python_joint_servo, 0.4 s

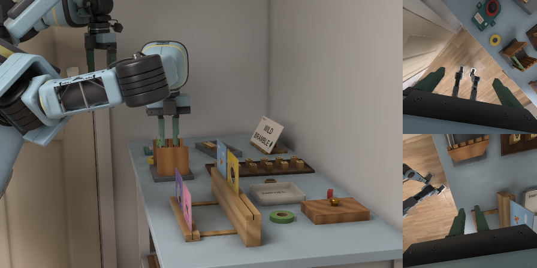R joints -19 109 59 122 104 -89 -11, 417 -351 948, 1 1 -100, 85 -53 0, 22. L joints 151 19 -91 88 -62 99 -109, 480 53 1091, 0 0 -100, 0 -100 0, 110. Torso joints 346. Base. Camera -550 -1553 1317, 65 72 -22, 74 -67 -2
right.servo_j([-0.336, 1.900, 1.038, 2.127, 1.814, -1.559, -0.190])
right.gripper.move(0.022)
left.servo_j([2.629, 0.325, -1.588, 1.532, -1.088, 1.730, -1.900])
left.gripper.move(0.110)
torso.move(0.346)
base.move(0.000, 0.000, 0.000)

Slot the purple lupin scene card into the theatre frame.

right.servo_j([-0.233, 1.579, 1.000, 2.168, 1.702, -1.746, -0.402])
